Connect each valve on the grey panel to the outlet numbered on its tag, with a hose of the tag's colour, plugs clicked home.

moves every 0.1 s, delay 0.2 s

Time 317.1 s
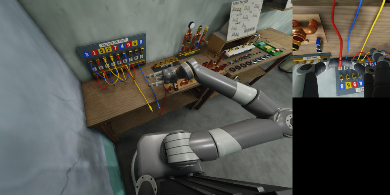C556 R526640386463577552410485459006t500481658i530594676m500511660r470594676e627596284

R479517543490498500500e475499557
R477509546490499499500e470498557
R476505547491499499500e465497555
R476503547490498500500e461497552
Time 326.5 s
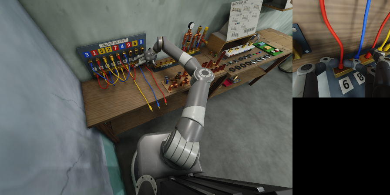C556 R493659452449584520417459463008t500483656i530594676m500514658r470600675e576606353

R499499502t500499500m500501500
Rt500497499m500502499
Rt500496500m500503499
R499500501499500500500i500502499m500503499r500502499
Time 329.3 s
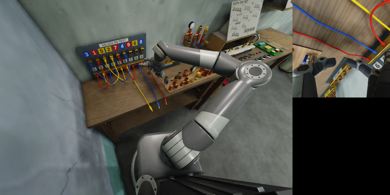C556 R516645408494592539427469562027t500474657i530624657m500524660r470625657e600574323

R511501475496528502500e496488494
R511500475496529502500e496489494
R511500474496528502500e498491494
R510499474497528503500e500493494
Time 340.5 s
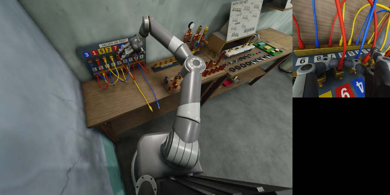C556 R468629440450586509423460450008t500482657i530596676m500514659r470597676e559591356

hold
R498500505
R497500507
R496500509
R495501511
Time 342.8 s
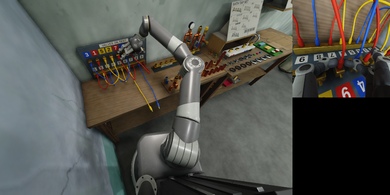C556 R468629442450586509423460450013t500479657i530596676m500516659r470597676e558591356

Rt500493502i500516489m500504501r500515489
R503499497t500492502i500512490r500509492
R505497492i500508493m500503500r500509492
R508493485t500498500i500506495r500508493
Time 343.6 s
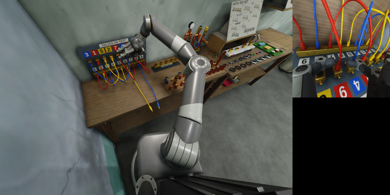C556 R471626435450586509423460450030t500471658i530624657m500524660r470619662e565589353

R519484465499514496500e531482477
R517494463497521497500
R515500462497526497500
R515502461496528498500e523482474
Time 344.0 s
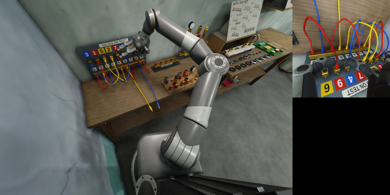C556 R479616422456588516415465459027t500473658i530624657m500524660r470624658e578580344

R515503461496528498500e519483475
R515505463495528498500e513482477
R513506464495529499500e509481479
R512508467495529500500e505483482
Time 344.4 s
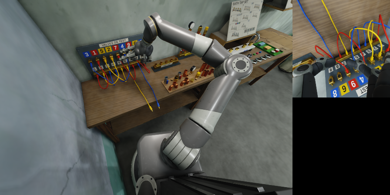C556 R486617405468591528406467499027t500473658i530624657m500524660r470624657e589572332

R511510471495528500500e502485486
R510512473495528500500e499487489
R510513473495529500500e498488491
R510513473495529501500e498490493
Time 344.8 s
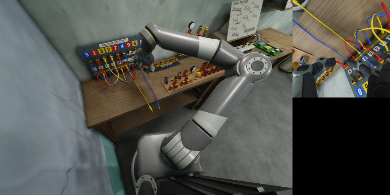C556 R492621390482593533415469542027t500473658i530624657m500524660r470624657e592565324

R510513473496529502500e498492493
R509512473496528502500e499494494
R509512473496528502500e499495496
R510512473496529503500
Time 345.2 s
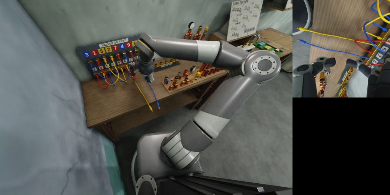C556 R496627378495595532443471577027t500473658i530624657m500524660r470624657e592560320

R510512473497529503500
R510511472497529503500
R509511473498528504500e505503498
R509513474498528504500e506506500
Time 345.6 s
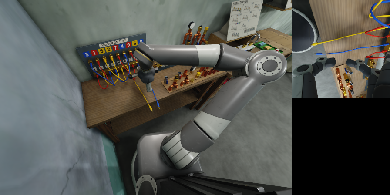C556 R501632366504596527483474595027t500473658i530624657m500524660r470624657e592559318

R509514476498529504500e505506500
R507517478499529504500e504506502
R506520481500528504500e504508505
R505522483500528504500e503509507
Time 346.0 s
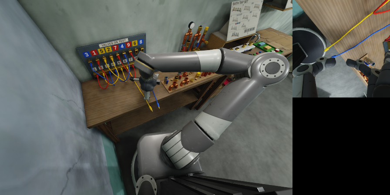C556 R505637354509597522527476593027t500473658i530624657m500524660r470624657e595560317

R504523484501529504500e502510508
R504524484501529504500e502511508
R504524485501528504500e501512509
R503526487502523503500e500512511
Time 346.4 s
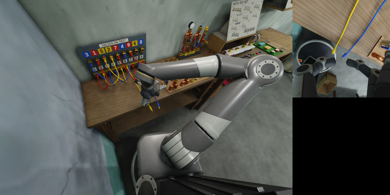C556 R508647346512598518566478572027t500473658i530624657m500524660r470624657e596564319

R502528490502517502500e498512512
R502524494501510501500e498510510
R501518498
R500510500
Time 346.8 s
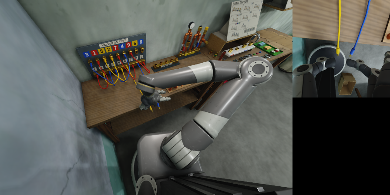C556 R509659340514598516588480543027t500473658i530624657m500524660r470624657e596570324

hold
hold
R500499500
hold
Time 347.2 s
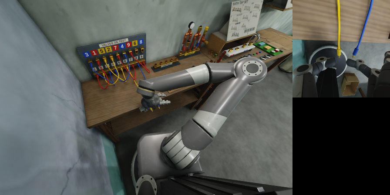C556 R509664340514598516589481541027t500473658i530624657m500524660r470624657e595572326

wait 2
R498510503496503499500
R496519507493506498500
R495523510493506498500
R496522509495504499500
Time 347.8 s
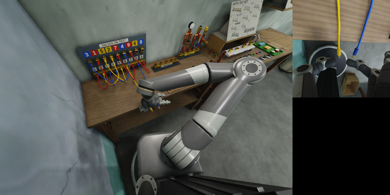C556 R509666340515598514590481540027t500473658i530624657m500524660r470625657e594572328

R498518507
R500512505e499509506
R500506502
hold
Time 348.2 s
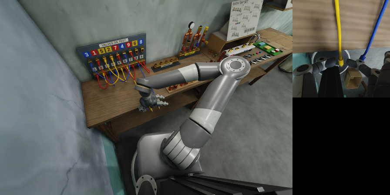C556 R507675344517598505592482535027t500473658i530624657m500524660r470625657e589577335

hold
hold
hold
hold
hold
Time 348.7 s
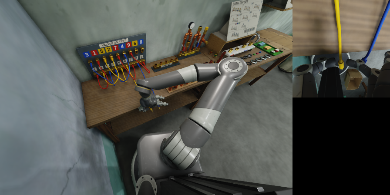C556 R507677344517598505592482535027t500473658i530624657m500524660r470625657e590579336

R500499499502496501500t500505500m500495500
R500498499504492503500
Rm500495500
R500499500502498501500t500503500m500495500
Rt500503500m500495500
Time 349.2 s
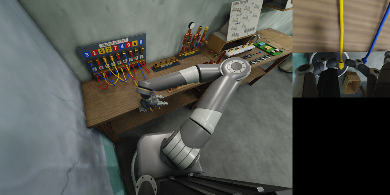C556 R507676344514599510590483541020t500477658i530624657m500520660r470625657e591578334

R500500500500500500500t500503500m500495500
Rt500504500m500495500
R500500500t500499500m500499500
R500497499t500504497i500497503m500493496r500497502
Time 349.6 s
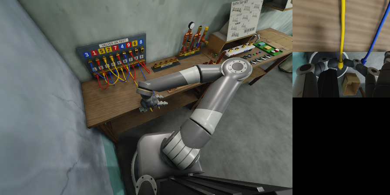C556 R507676344514598511589483542012t500479658i530624657m500515660r470625657e592578333

R500493500t500509494i500493506m500486491r500494505
R500485500t500512493i500493506m500481488r500493506
R500477501500499500500i500492506r500492506
R501467502499495499500t500512494i500492506m500482490r500492506e504485486
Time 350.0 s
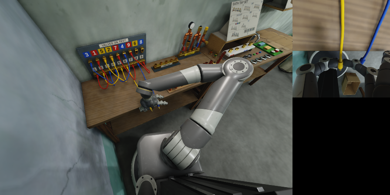C556 R507674344514598511589483542009t500481657i530620661m500513659r470621660e592577333

R501459505499490498500i500492506m500482490r500492506e502482484
R501454508499482497500i500492505r500492505e502477480
R502452510498476496500i500492505r500492505e500474478
R502451512498473496500i500493504r500492505e499475478
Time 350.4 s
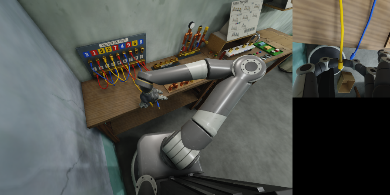C556 R507658346514598512584482552008t500481657i530611668m500513659r470611668e593570327

R501451513499472495500i500492504r500492505e499477479
R501453513499472495500
R501457514500472495500i500494503
R500470517501472495500i500494503
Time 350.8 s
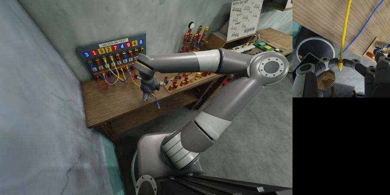C556 R508637351514598516554479581008t500481657i530601673m500513659r470601674e594560317

R498483520501472495500
R497493523501472496500e499500502
R497498523502472496500e502505504
R497500523503472497500
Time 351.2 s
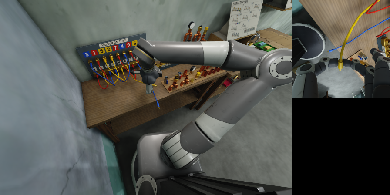C556 R508625359513597523513476596008t500481657i530595676m500513659r470599675e592553311

R496500523504472497500
R496499523504473497500
R497498524504472498500
R497497524504472498500e511514504
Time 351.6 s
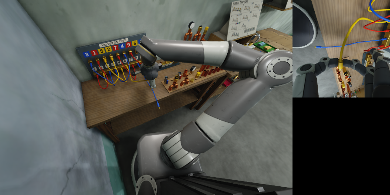C556 R506625370506595531470472591008t500481657i530595677m500513659r470599675e593556312

R497496523505473499500
R496495523505472499500
R496495523505472499500
R496495524505472500500e512522507
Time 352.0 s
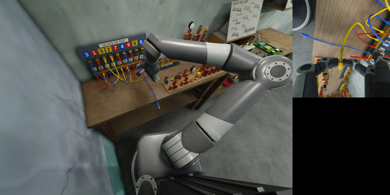C556 R504623380494593537435469569008t500481657i530595677m500513659r470599675e597561314

R496496526504472501500
R495495529504473501500
R493495531505473502500
R491495534505472502500e499524520
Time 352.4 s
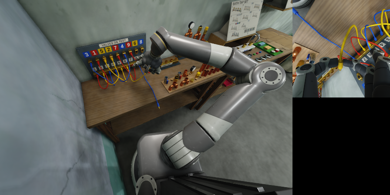C556 R502621392478590537412466533008t500481657i530595677m500513659r470599675e602569317

R492495536504472502500e495524523
R491495535504472503500e490522525
R491496535504474503500e486520526
R491499534503479503500e481516526
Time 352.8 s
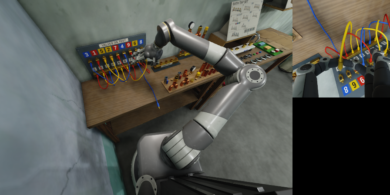C556 R498619407461587529408462491008t500481657i530595677m500513659r470599675e601579325

R489504532502484502500e479512524
R488508529502491501500e479509521
R489512526e482507517
R491511519e487506512
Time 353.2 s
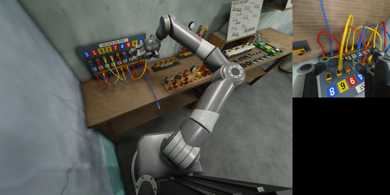C556 R493619421450585518416459463008t500481657i530595677m500513659r470599675e593586337

R494507513
R498502506
hold
hold
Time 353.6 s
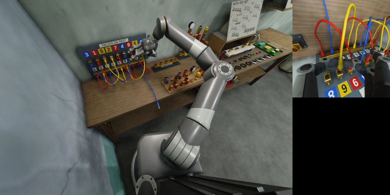C556 R490624429450585518417459462008t500481657i530595677m500513659r470599675e586589343

R500500500
hold
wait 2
R496501506498500499500
R492502514495499498500
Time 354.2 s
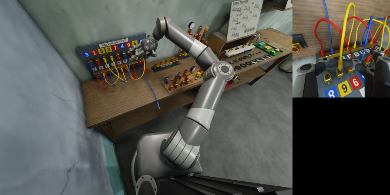C556 R490624429450585519417459463008t500481657i530595677m500513659r470599675e586589343

R488505522493498497500
R487506525493498497500
R488506521495499498500
R489506515497500498500
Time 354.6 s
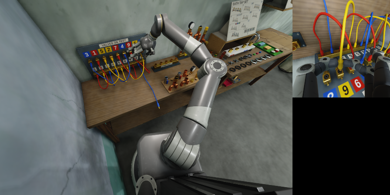C556 R487625435452587512416459464008t500481657i530595677m500513659r470599675e576587348

R492505511
R494505509
R496504507
R497502506
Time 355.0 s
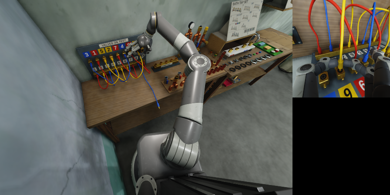C556 R482627442454589506416459465008t500481657i530595677m500513659r470599675e562587354

R497501505e494505503
R498500506
R497500507
R497500506
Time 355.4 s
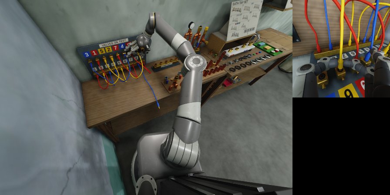C556 R481629445455589507415459465008t500481657i530595677m500513659r470599675e559588355

R499500504501500500500
R499501504
hold
hold
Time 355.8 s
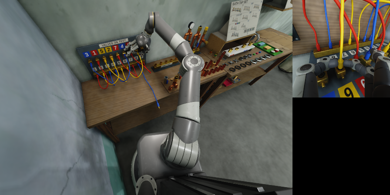C556 R480628446454589507416459465008t500481657i530595677m500513659r470599675e557588356

R498501505
R497501507
R496501509
R495501510
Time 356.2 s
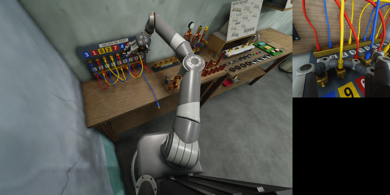C556 R480628446454589508416459465008t500481657i530595677m500513659r470599675e557589356

R496500509
R495500510
hold
hold
